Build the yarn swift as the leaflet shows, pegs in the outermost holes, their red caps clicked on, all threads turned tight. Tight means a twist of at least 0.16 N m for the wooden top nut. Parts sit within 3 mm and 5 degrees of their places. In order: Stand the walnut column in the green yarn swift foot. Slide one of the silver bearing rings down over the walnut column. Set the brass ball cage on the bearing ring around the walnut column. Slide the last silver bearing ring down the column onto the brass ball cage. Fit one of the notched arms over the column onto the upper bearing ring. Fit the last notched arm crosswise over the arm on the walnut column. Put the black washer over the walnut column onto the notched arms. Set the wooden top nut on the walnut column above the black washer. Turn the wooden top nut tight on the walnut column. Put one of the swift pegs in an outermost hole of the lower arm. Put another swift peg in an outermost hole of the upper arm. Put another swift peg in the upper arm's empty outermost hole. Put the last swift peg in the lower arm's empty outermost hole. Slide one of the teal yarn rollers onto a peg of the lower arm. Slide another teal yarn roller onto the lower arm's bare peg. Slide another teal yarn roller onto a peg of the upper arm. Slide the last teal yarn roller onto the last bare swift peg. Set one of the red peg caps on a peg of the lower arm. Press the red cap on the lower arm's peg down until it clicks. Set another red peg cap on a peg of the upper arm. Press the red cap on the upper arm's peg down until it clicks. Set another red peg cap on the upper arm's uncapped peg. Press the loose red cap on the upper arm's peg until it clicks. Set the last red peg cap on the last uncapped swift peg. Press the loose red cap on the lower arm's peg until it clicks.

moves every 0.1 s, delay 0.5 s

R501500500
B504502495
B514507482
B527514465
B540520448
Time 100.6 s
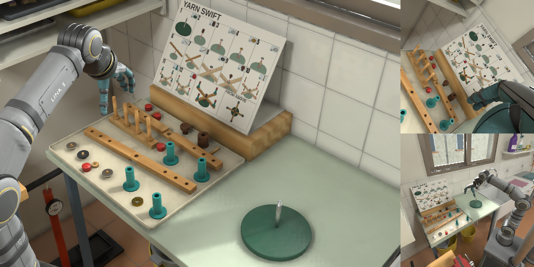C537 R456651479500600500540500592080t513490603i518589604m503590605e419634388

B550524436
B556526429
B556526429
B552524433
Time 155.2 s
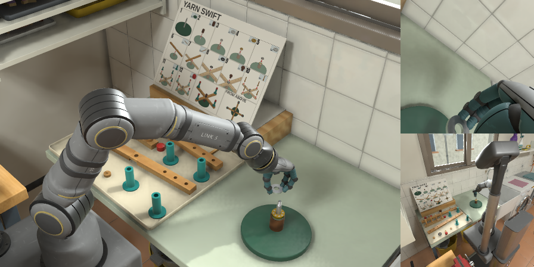C537 R549711470500600500592500540023t512520605i518557605m503555605e462630429

hold
hold
R499500501
hold
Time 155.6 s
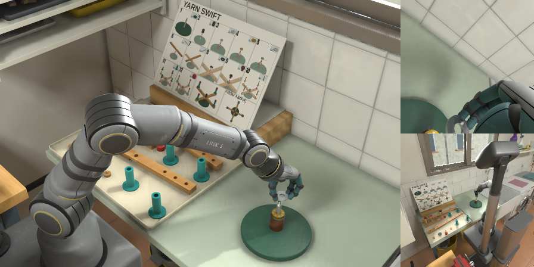C537 R551712468500600500592499540023t513520605i518557606m503555605e463631429

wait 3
R499503500501500501500
R498507499501500502500
R498511499
R498513499
R499514500
R499513500t501514497i499488497
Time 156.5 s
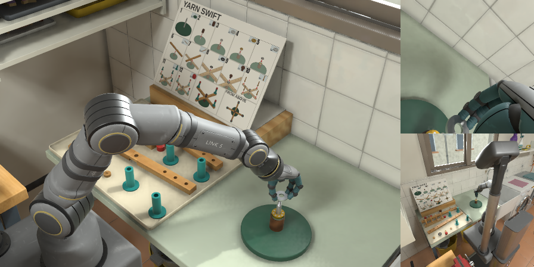C537 R550713468500600500592499540023t513520605i518557606m503555605e463631429

R500511501
R501508500
R501505500
R502504500
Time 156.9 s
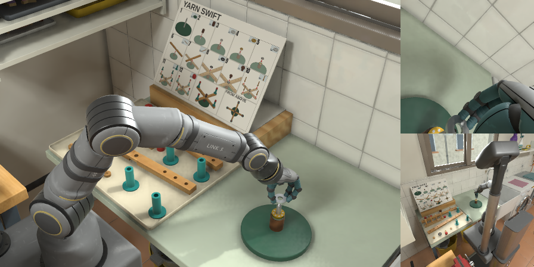C537 R550716468499600501592501540023t513520605i518557606m503555605e464631428

R501506500
R500510500
R500515500
R500519500t501510498i500491498m500499500
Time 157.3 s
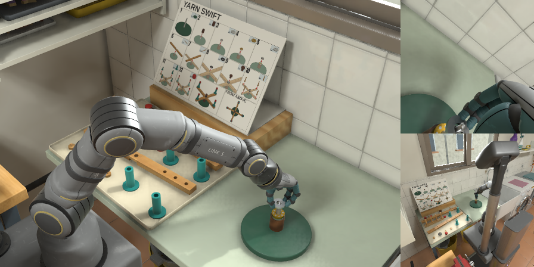C537 R549719468499600501592501540023t513520605i517557606m503555605e465632428

R500515501t500504499i500497499
Rt500499500i500501500m500501500
Rt500499500i500501500m500501500
R500500500t500498500i500502500m500502500
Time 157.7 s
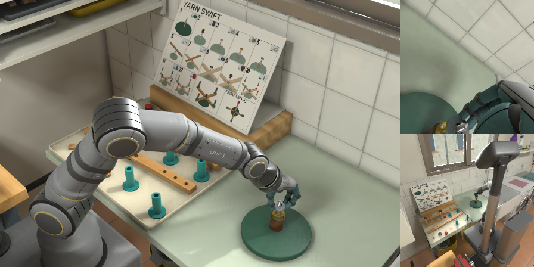C537 R550721468499600501592501540023t513520605i517557606m503555605e466633429

Rt500498500i500502500m500503500
Rt500495500i500506500m500506500
Rt500495500i500507500m500508500
Ri500505499
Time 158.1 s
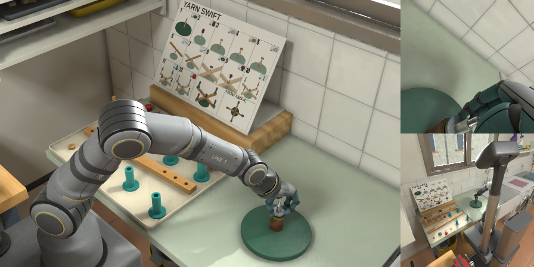C537 R550726468499600501592501540025t513519605i518558606m503556605e468634429

hold
R500498500t500500499
R500491500
R500482500
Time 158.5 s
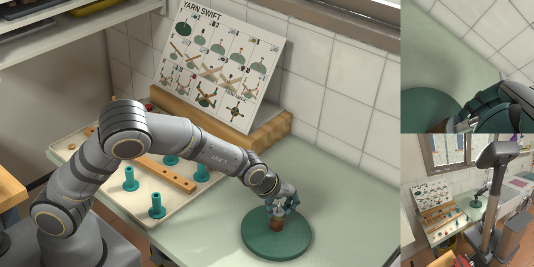C537 R550726468499600501592501540033t513516605i518562606m503560605e468634429

R500468501
R498459503t500497500i500503500m500503500
R488461516500499500500t500491500i500508500m500509500
R476469531500497500500t500486500i500513500m500514500
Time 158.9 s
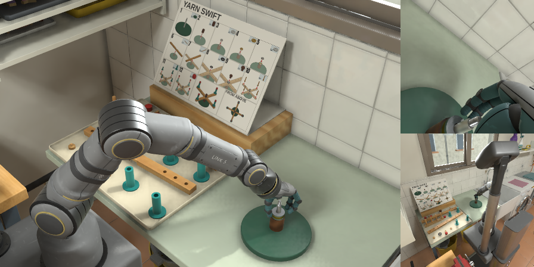C537 R550725468499600501592501540039t513513604i518566605m503565605e468634429

R464482547500495500500t500482500i500517500m500517500
R457491555500494500500t500484500i500515500m500516500
R454497558500494500500
R453501559500493500500
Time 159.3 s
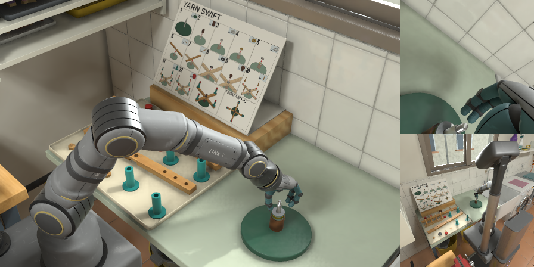C537 R549716468499600501592501540041t513512604i518567605m503566605e463631429

R453503559500493500500
R453504559500492500500
R453505559500492500500
R453506559500493500500
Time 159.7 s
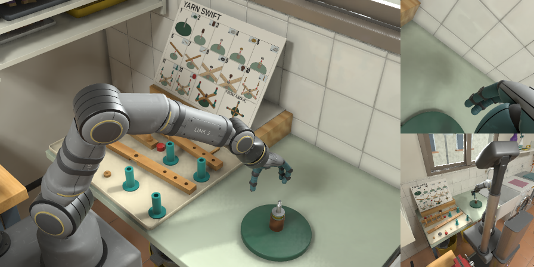C537 R539710482499600501590500544080t512493604i518586605m503585605e455627435

R453508559500493500500
R453509559500493500500e502504520
R453510559500493500500
R453510559500493500500
